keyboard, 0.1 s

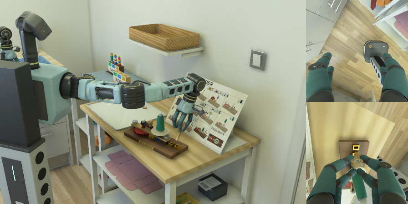R 120 692 1309, -30 95 -7, -61 -25 -76, 11, tips 18 -13 131, 19 13 131, -19 6 131, -19 -8 131. L -797 574 1744, 0 100 0, 94 0 -34, 112, tips 19 66 131, 19 -66 131, -19 -66 131, -19 66 131. Base. Camera 1620, 0 40 92, 100 0 0

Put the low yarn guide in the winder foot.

R> f1 s1 x11
